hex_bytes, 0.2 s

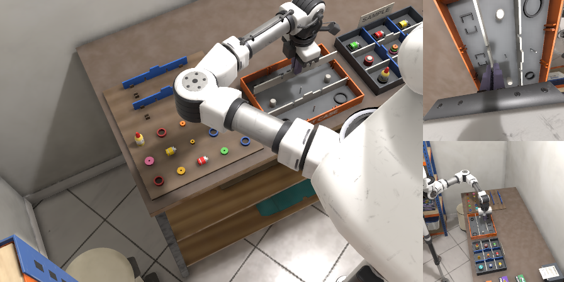R 184 1005 801, 0 100 0, 44 0 -90, 3. Base. Camera 1085, -5 87 50, 100 5 0

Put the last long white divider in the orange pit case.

802800850800800800FFE800800800
